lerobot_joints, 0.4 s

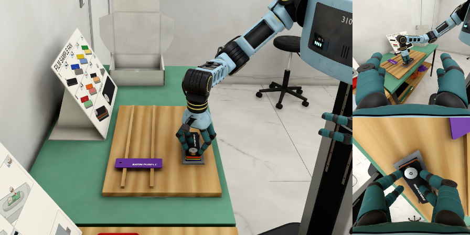R joints 46 11 -49 74 39 -105 93, 506 -90 63, -6 -6 -100, 62 -78 1, 33, tips 19 -25 131, 19 25 131, -19 24 131, -19 -24 131. L joints 6 118 -46 115 26 74 130, 354 279 315, 23 -97 -7, -97 -22 -7, 112, tips 19 66 131, 19 -66 131, -19 -66 131, -19 66 131. Torso joints 802. Base. Camera 1024 788 719, -40 -78 -48, -90 44 3
{"right_j1.pos": 45.7, "right_j2.pos": 10.9, "right_j3.pos": -48.6, "right_j4.pos": 74.0, "right_j5.pos": 39.1, "right_j6.pos": -104.6, "right_j7.pos": 93.4, "right_grip.pos": 30, "right_thumb_x.pos": 18.7, "right_thumb_y.pos": -24.5, "right_thumb_z.pos": 131.3, "right_index_x.pos": 18.6, "right_index_y.pos": 24.8, "right_index_z.pos": 131.1, "right_middle_x.pos": -18.6, "right_middle_y.pos": 24.2, "right_middle_z.pos": 131.3, "right_ring_x.pos": -18.6, "right_ring_y.pos": -24.5, "right_ring_z.pos": 131.3, "left_j1.pos": 5.5, "left_j2.pos": 117.8, "left_j3.pos": -45.7, "left_j4.pos": 115.3, "left_j5.pos": 25.9, "left_j6.pos": 73.5, "left_j7.pos": 129.7, "left_grip.pos": 100, "left_thumb_x.pos": 18.6, "left_thumb_y.pos": 66.1, "left_thumb_z.pos": 131.0, "left_index_x.pos": 18.6, "left_index_y.pos": -66.1, "left_index_z.pos": 131.0, "left_middle_x.pos": -18.6, "left_middle_y.pos": -66.1, "left_middle_z.pos": 131.0, "left_ring_x.pos": -18.6, "left_ring_y.pos": 66.2, "left_ring_z.pos": 131.0, "t1.pos": 801.8, "forward.pos": 0.0, "left.pos": 0.0, "turn_left.pos": 0.0}

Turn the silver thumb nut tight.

{"right_j1.pos": 52.4, "right_j2.pos": 15.8, "right_j3.pos": -60.1, "right_j4.pos": 74.2, "right_j5.pos": 46.1, "right_j6.pos": -97.1, "right_j7.pos": 31.1, "right_grip.pos": 29, "right_thumb_x.pos": 18.7, "right_thumb_y.pos": -25.1, "right_thumb_z.pos": 131.2, "right_index_x.pos": 18.6, "right_index_y.pos": 25.0, "right_index_z.pos": 131.0, "right_middle_x.pos": -18.6, "right_middle_y.pos": 24.6, "right_middle_z.pos": 131.4, "right_ring_x.pos": -18.6, "right_ring_y.pos": -23.9, "right_ring_z.pos": 131.4, "left_j1.pos": 5.5, "left_j2.pos": 117.9, "left_j3.pos": -45.8, "left_j4.pos": 115.3, "left_j5.pos": 25.9, "left_j6.pos": 73.6, "left_j7.pos": 129.7, "left_grip.pos": 100, "left_thumb_x.pos": 18.6, "left_thumb_y.pos": 66.1, "left_thumb_z.pos": 131.0, "left_index_x.pos": 18.6, "left_index_y.pos": -66.2, "left_index_z.pos": 131.0, "left_middle_x.pos": -18.6, "left_middle_y.pos": -66.2, "left_middle_z.pos": 131.0, "left_ring_x.pos": -18.6, "left_ring_y.pos": 66.2, "left_ring_z.pos": 131.0, "t1.pos": 801.8, "forward.pos": -0.1, "left.pos": 0.0, "turn_left.pos": 0.0}
